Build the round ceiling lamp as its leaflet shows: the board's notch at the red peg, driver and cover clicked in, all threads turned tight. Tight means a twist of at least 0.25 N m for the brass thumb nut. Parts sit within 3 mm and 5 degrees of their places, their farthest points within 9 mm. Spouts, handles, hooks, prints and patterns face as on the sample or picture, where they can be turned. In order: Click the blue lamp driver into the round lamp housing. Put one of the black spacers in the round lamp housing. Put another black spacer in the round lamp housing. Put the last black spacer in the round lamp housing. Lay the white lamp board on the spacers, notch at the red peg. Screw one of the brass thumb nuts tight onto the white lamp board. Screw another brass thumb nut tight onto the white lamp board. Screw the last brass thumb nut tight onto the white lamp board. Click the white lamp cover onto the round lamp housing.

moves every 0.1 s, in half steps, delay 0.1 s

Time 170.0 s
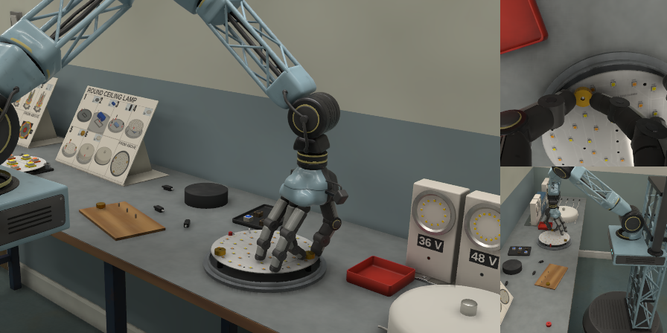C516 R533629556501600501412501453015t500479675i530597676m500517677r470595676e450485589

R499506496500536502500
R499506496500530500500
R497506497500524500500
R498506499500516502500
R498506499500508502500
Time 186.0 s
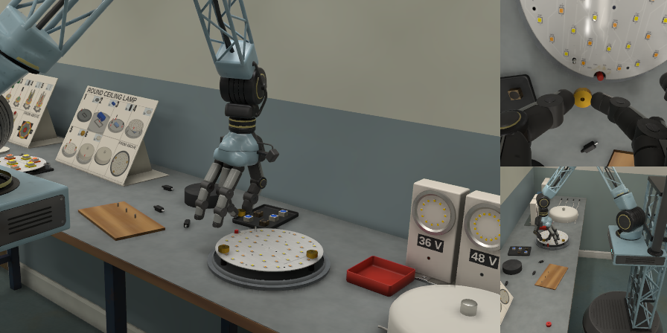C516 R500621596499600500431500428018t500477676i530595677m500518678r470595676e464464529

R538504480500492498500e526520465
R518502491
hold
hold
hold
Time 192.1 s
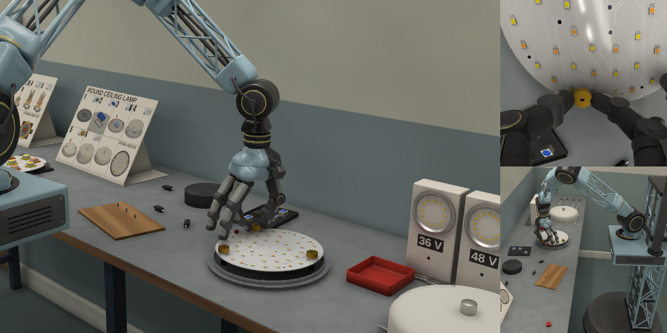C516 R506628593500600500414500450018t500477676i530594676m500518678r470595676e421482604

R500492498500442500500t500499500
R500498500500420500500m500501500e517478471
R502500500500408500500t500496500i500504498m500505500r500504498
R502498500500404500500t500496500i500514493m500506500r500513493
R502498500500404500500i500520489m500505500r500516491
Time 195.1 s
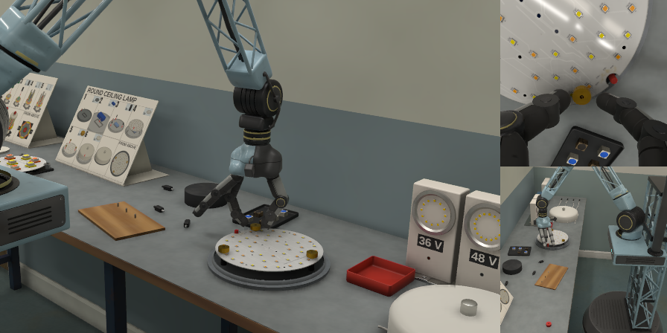C516 R506627593500600500401500513030t500472676i530625657m500525678r470624657e462465538

R500500500500396500500
R500500498500398500500
R500500498502404500500
R500500500500434500500
R500500500500474500500
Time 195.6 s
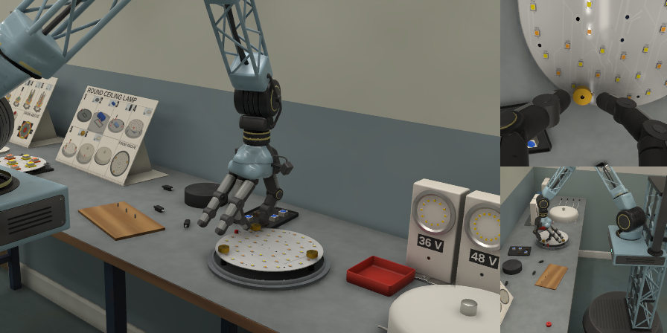C516 R506627593500600500430500428030t500472676i530625657m500525678r470624657e470469526

hold
hold
R500506498t500502500m500499500
R500514498t500505500m500495500
Rt500506500
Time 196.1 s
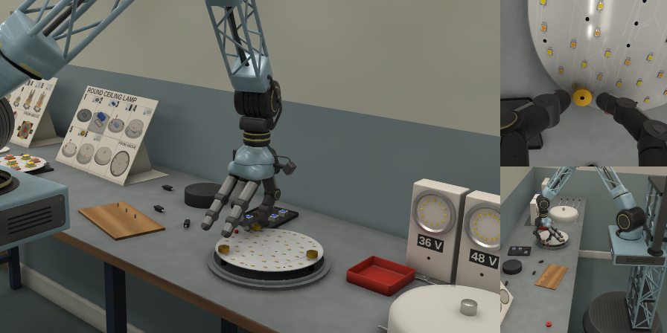C516 R506628593500600500434500425029t500473676i530625657m500525678r470624657e471470525

Rt500506500m500495500
Rt500500499m500495500
Rt500503499m500498499
Rt500507497i500497503m500493497r500498501
R500500500500506500500t500512496i500493506m500488495r500494505
R500500500500542502500t500514495i500493506m500485494r500493506
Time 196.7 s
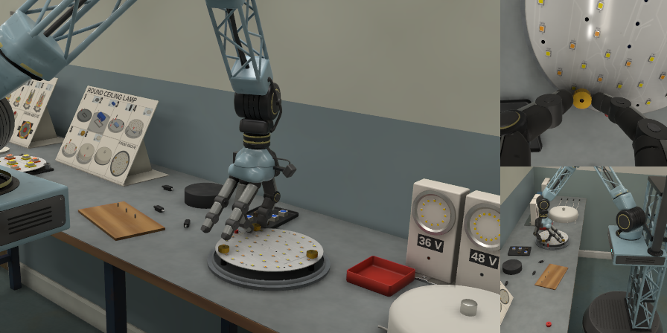C516 R506628593500600500434500425019t500476676i530624658m500518677r470622659e472471525

R498500500500582502500t500513496i500492506r500492506
R498498500500600500500i500492506m500485494r500492506
R498498500500602500500i500492506r500492506
R498498500500604500500i500492505r500492505
R498498500500608500500i500492505r500492505
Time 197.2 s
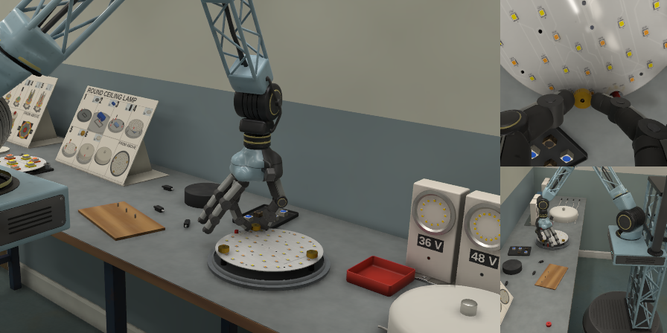C516 R506628593500600501401500484017t500477676i530612667m500518677r470612667e467468533

R499498502498608500500i500492505r500493504
R499498502500608500500i500492505r500492504
R499498502500608500500
R500498500500608502500r500494503
R500498502500610502500r500494503
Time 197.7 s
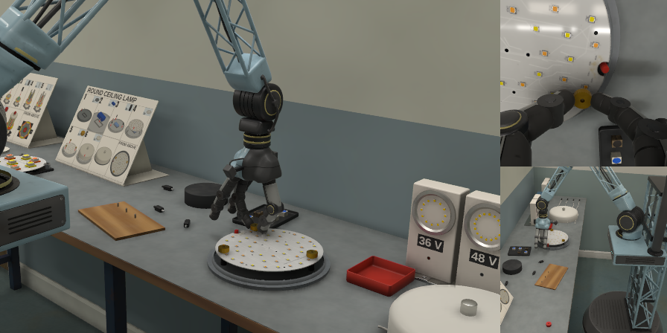C516 R506628593500600500433500575017t500477676i530601674m500518677r470600674e459464545

R500498502500612500500
R500498502500612500500e464496554
R500498502500612500500
R500498502500612500500
R502498500500610500500
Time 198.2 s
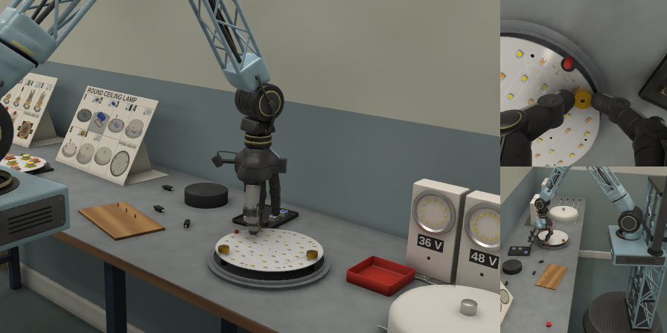C516 R507628593500600500530500595017t500478676i530599675m500518677r470595677e451464558

R502498500500608500500
R500498500500608500500
R502498500500608500500
R502498500500608500500
R500498500500606500500
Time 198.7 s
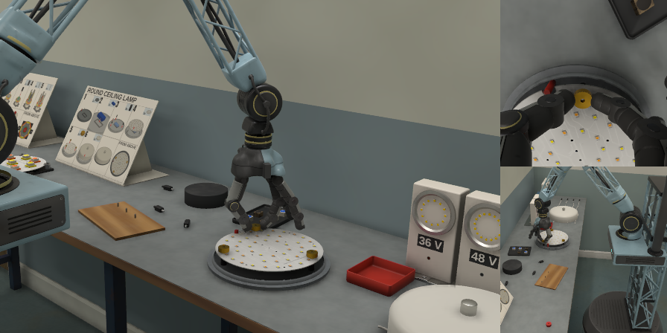C516 R507628593500600500597500524017t500478676i530599675m500518677r470595677e443465570

R500498500500606500500
R500498498500604500500
R500498498500602500500
R500498498500602500500
R500498498500602502500
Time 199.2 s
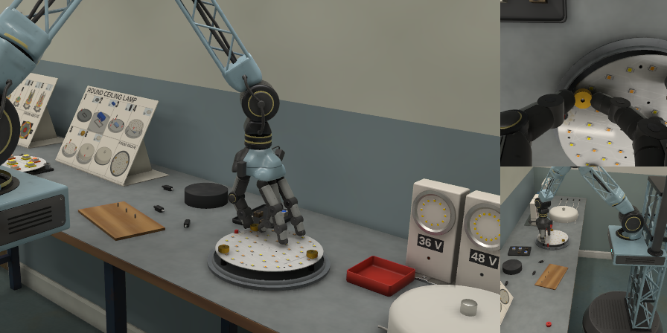C516 R507628592500600500573500432017t500478676i530599675m500518677r470595677e436468581

R500498498500600500500
R498498499498598500500
R498498499498596500500e467526548
R498498499500596500500
R498498499500596500500
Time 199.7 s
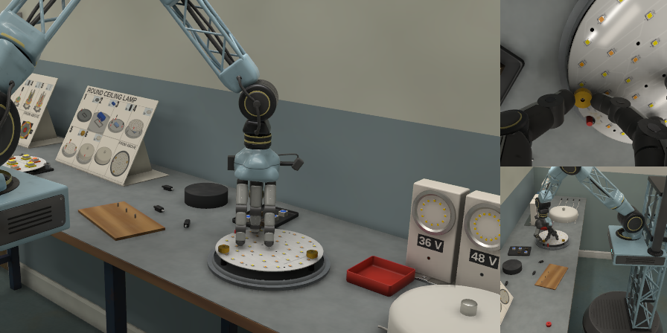C516 R507628592500600500489500401017t500478676i530599675m500518677r470595677e428474593

R498498499500596500500
R498498500500570502500
R500498498500532500500
R500498498
hold
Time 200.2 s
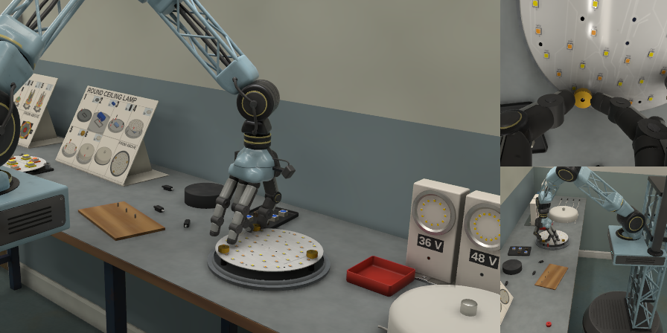C516 R506628592500600501429501430017t500478676i530599675m500518677r470595677e423479601

Rt500511496m500486495
Rt500505498m500493498
R498494499t500499500m500500501e495504505
R498492499500490500500m500501500e496498499
R500490500500474500500
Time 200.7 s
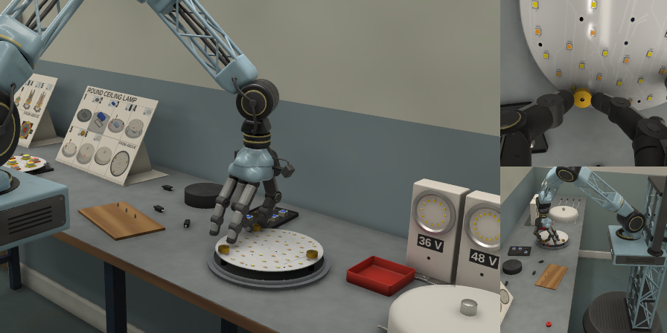C516 R506628592500600500429500429020t500476676i530599675m500519678r470595677e422480601

R502494500500450500500t500499500m500501499
R502498500500424500500t500498500m500502500
R500498500500408500500t500496500i500512492m500505500r500515492
R502498500500404500500i500518488m500505501r500522487
R502500500500404500500i500519487r500522486
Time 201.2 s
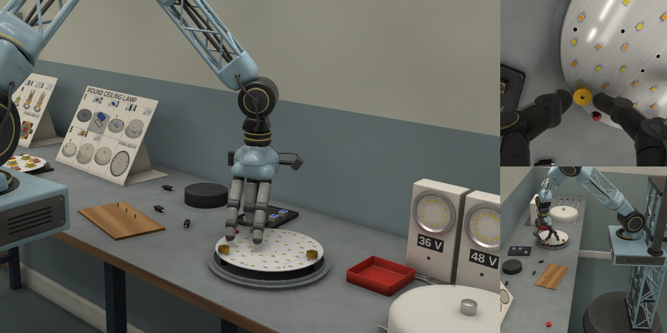C516 R506627592500600500484500401025t500474676i530605671m500522678r470602673e426474594

R502500500500402500500i500514490m500502500r500515489
R500498500500400498500i500508493r500509492
R500498502500400498500i500504496m500501500r500506495
R500500502500398500500i500503498
R502500501500396500500
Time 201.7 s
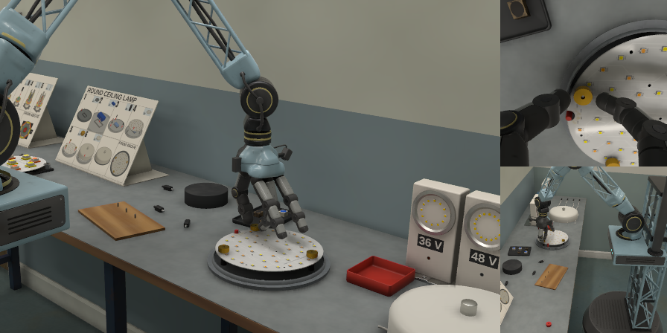C516 R507627592500600500570500428029t500472676i530623658m500525678r470624658e433468583

R502500500500396500500
R500498500500396500500
R500498502500396500500
R499500502500396500500
R499500502500394500500e527494460
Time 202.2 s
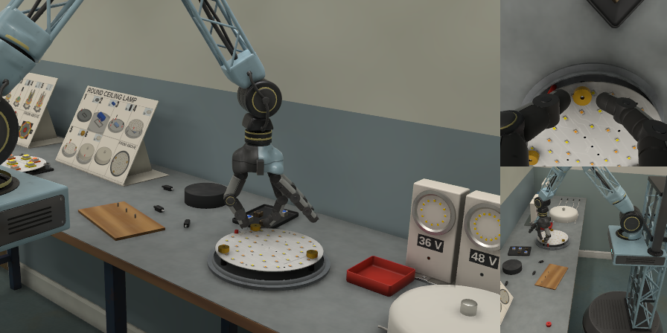C516 R507627593500600500596500528030t500472676i530624657m500525678r470624657e442464569

R500500500500392500500
R498500500500390502500
R498500500500390502500
R498500500500390500500
R498500500500392500500
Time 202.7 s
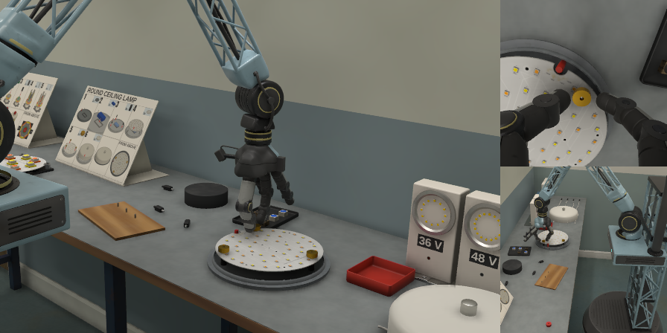C516 R507627593500600500535500594030t500472676i530624657m500525678r470624657e449463559

R498500500500392500500
R500500498500390500500
R498500499500390500500
R498500499500392500500
R500500498500392500500e527506458
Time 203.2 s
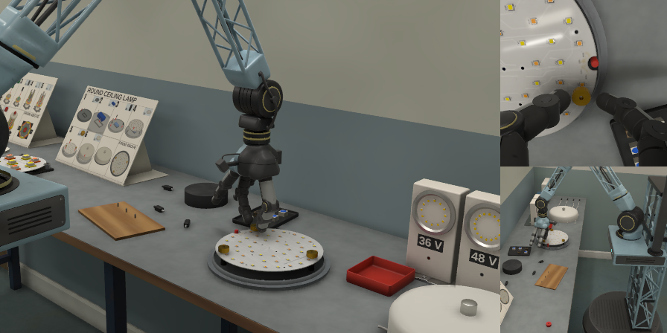C516 R506627593500600500438500578030t500472676i530624657m500525678r470624657e456463548

R500500498500394500500
R500500498500396500500
R500502498500396502500
R500502498500396502500
R500500498500398500500
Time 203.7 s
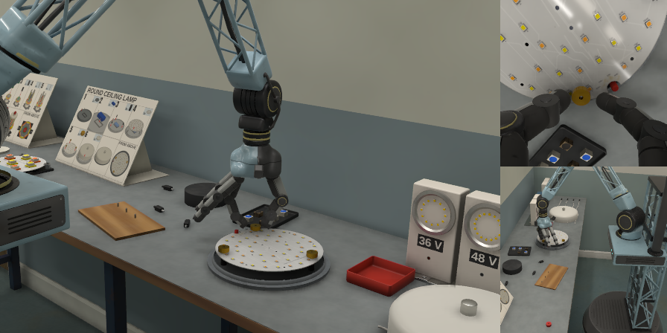C516 R506627593500600500400500490030t500472676i530624657m500525678r470624657e464466536

R500500498500400500500
R500500500502430500500
R502500500502472500500
R498500500500494500500
hold
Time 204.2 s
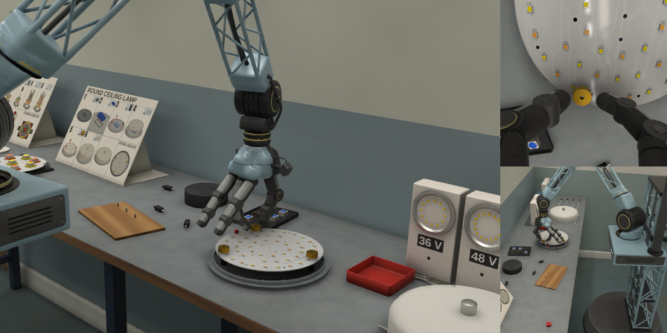C516 R506627593500600500424500435030t500472676i530624657m500525678r470624657e470469526

R500500500500502500500t500501500m500499500
R500504500t500505500m500496500
R498508500t500506500m500495500
R500510500t500506500m500495500
Rt500501500m500495500
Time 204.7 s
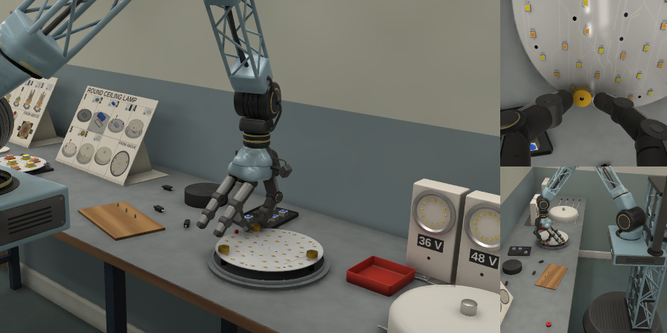C516 R506628593500600500424500435022t500476676i530624657m500521678r470624657e470470527

Rt500502499m500499499
Rt500506498i500498502m500494498r500498502
Rt500511496i500493506m500488495r500493506
Rt500513495i500493506m500484494
R498500500500530500500i500492506r500492506
R498500500500572500500t500513496i500492506r500492506
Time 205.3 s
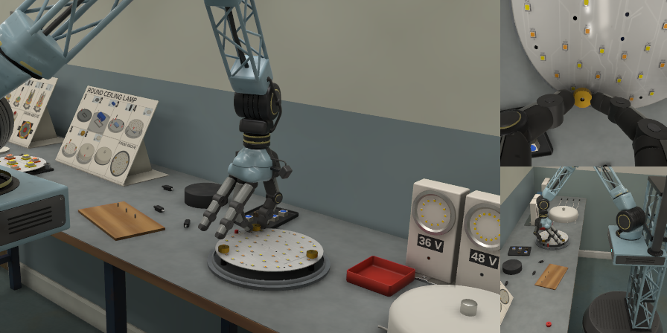C516 R506628593500600500424500435018t500477676i530619662m500518677r470619662e470470527

R498500500500598500500i500492506r500492506
R498498500500604502500t500512496i500492505r500492505
R498500500500606502500i500492505r500492505
R498500500500608500500i500492505r500493504
R498498500498610500500i500492505r500492504
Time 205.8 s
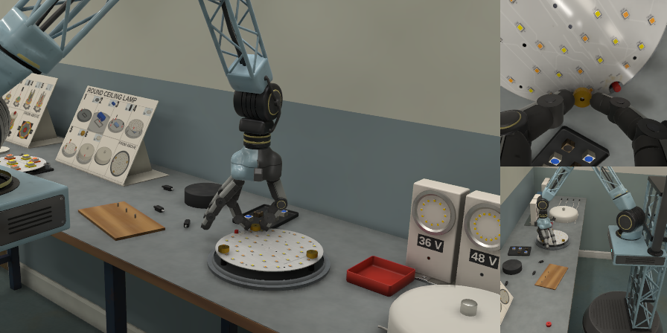C516 R506628593500600501402500522017t500477676i530606671m500518677r470606671e462466540

R498500500500610502500e466490554
R498500500500610502500i500496502r500494503
R498498500500610500500r500494503
R499500502500610500500
R499500502500612502500i500498501
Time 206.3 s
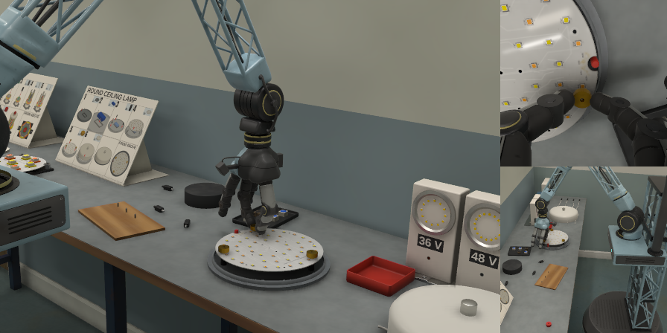C516 R507628593500600501458500591017t500477676i530599675m500518677r470597675e456464550

R499500502500614502500
R500500502500614500500
R499498502500614500500
R498498500500612500500
R500500500500610500500
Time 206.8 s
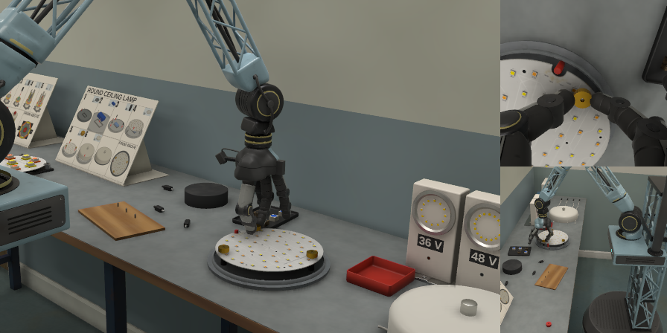C516 R507628593500600500557500582017t500477676i530597676m500518677r470595676e448464562

R500500502500610500500
R500498502500610502500
R500500502500610500500
R500500500500610500500
R500498500500608500500
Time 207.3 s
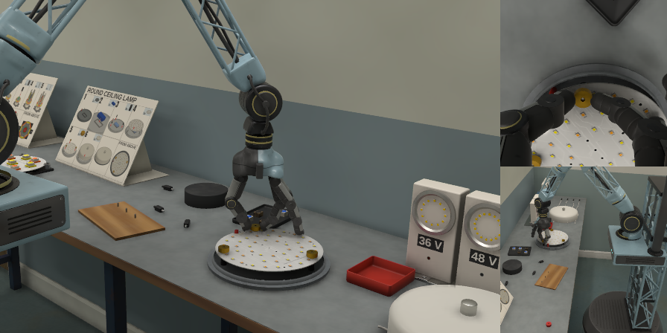C516 R507629592499600500600501494017t500478676i530597676m500518678r470595677e441466574

R500500500500606500500
R500500502500604500500
R500500500500604500500
R500500500500602500500e465524550
R500500500500600500500
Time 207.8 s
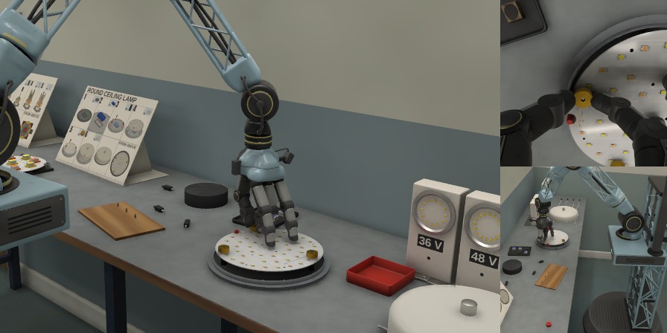C516 R507628592499600501550501413017t500478676i530597676m500519678r470595677e433470585

R500500500498598500500
R500500500498596500500
R498500500500596500500
R498500499500596500500
R500500498500594500500
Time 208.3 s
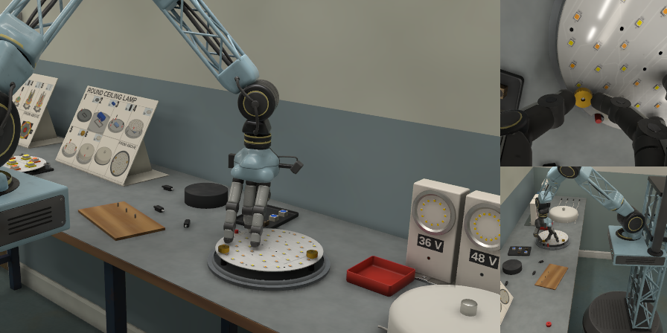C516 R506628592500600500461500408017t500478676i530597676m500519678r470595677e425477597

R500500498498582500500
R500500498498546500500
R498500499500514500500
hold
hold
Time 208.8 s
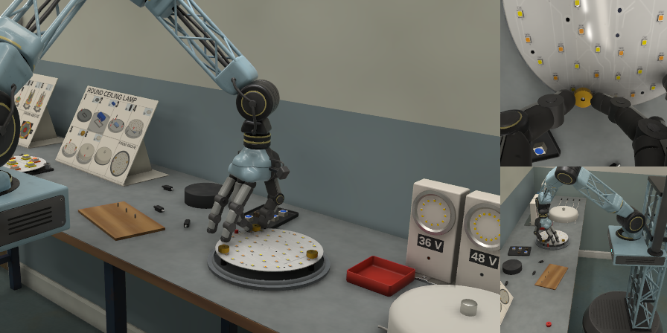C516 R506628593500600500418500443017t500478676i530597676m500518678r470595677e420482604

R500498498t500508497m500490496
R500496498500496500500t500502499m500497499
R500494498500484500500t500499500m500501500e500496498
R500492498500466500500
R500494498498440500500t500499500m500501500
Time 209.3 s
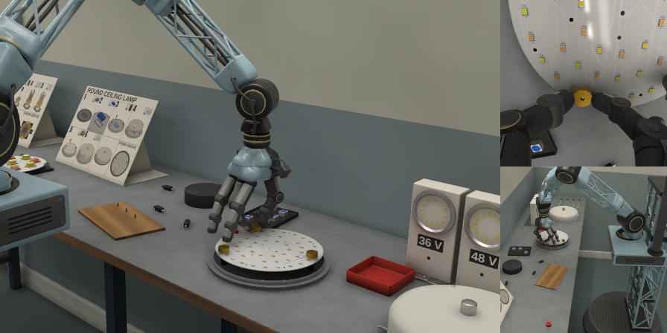C516 R506627592500600500423501436019t500477676i530597676m500519678r470595677e420481603

R501498498498418500500m500502500
R502498500500406500500t500496500m500504500
R502498500500404500500t500495500m500504500
R502498500500404500500t500496500i500509495m500504500r500510495
R500500500500404500500t500498500i500516491r500517491
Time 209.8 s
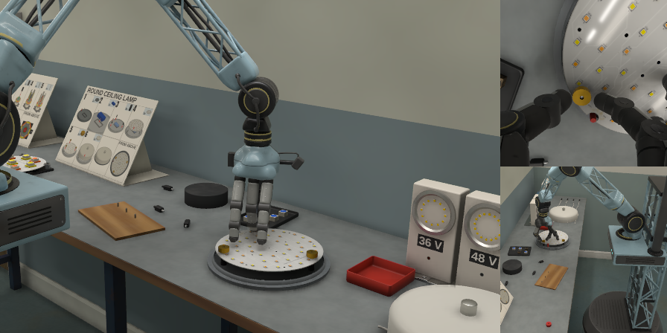C516 R507627592500600500491500400027t500473676i530597676m500523678r470595676e426474595

R502500500502402500500i500516490r500519489
R502500500502400500500i500513491r500516489
R500498502500400500500m500501500r500511491
R500498502500400500500i500507494r500509492
R500498502500398500500r500506495e525486461
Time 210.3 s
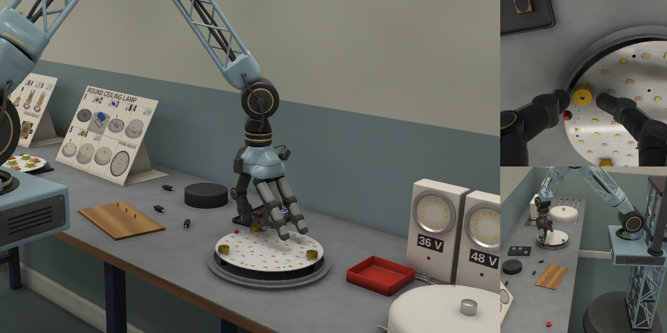C516 R507627592500600500575500433030t500472676i530615665m500525678r470619662e434468583

R502500500500398500500i500505496r500504497
R500500502500396500500i500506495r500502498
R500498502500394500500
R500500500500394500500i500505496
R499500502502394500500i500505496
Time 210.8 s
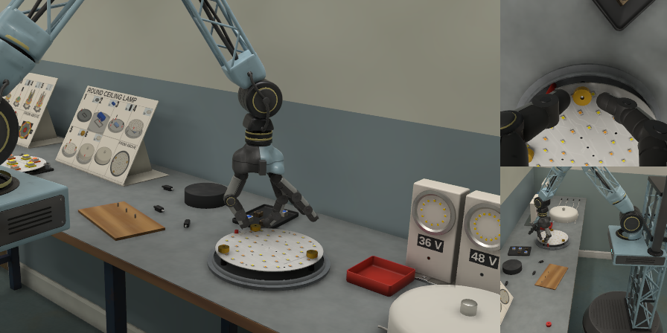C516 R507627593500600500597500525030t500472676i530618663m500526678r470624657e441465571

R499500502502394500500
R500498500500394500500i500504496
R498500500500392500500
R498500500500390500500
R498500499500388500500
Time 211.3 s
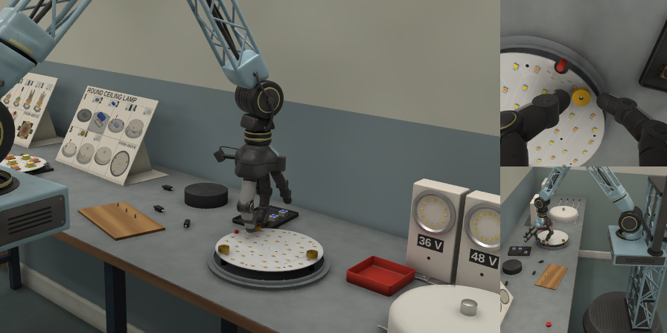C516 R507627593500600500530500595030t500472676i530624658m500526678r470624657e449463559

R498500499500388500500
R498500499500390500500
R498500499500390500500e525504461
R498500499500392500500
R500500498500394500500
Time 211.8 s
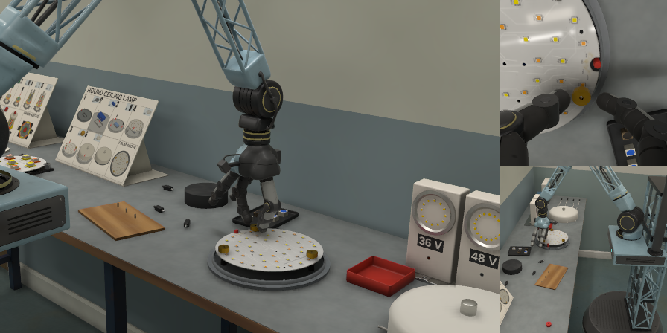C516 R506627593500600500432500574030t500472676i530624657m500526678r470624657e456463548

R500500498500394500500
R500500498500394500500
R500500498500394500500
R500502498500396500500
R500502500500398500500
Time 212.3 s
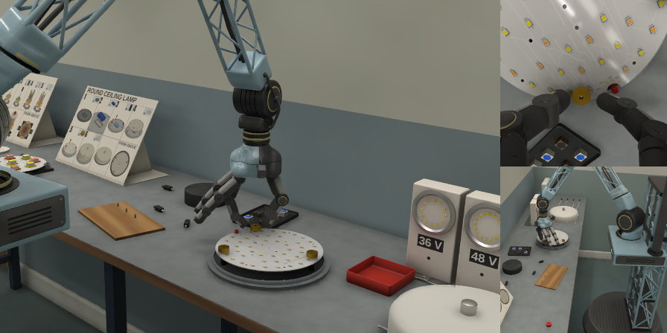C516 R506627593500600500402500483030t500472676i530624657m500526678r470624657e464466536

R500500500500400500500
R501500498500432500500
R501500498500474500500
hold
hold
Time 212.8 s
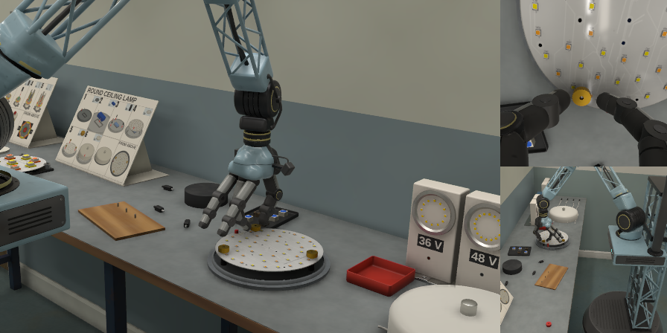C516 R506627592500600500428500430030t500472676i530624657m500526678r470624657e470469527

R500506500t500501500
R499510502t500505500m500496500
R499510502m500493500
Rt500505500m500496500
Rt500501500m500496500
